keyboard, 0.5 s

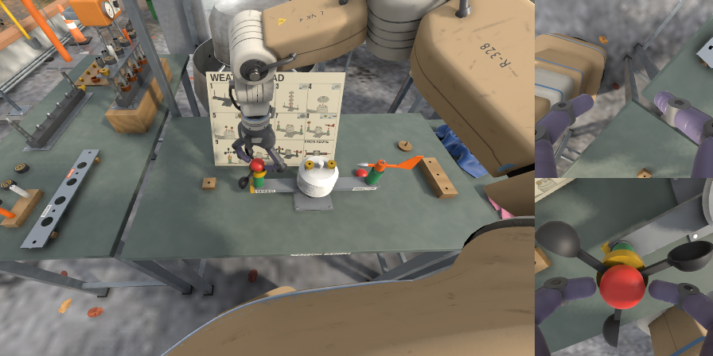R -24 448 367, 0 100 0, 88 0 -47, 43, tips 0 -31 130, 0 28 130. L -490 346 59, 0 100 0, -67 0 74, 56, tips 0 37 146, 0 -36 146. Base. Camera 599, 0 81 59, 100 0 0

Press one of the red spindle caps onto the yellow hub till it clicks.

R> a1 q3 z2 thumb 0 2 0 index 0 -1 0
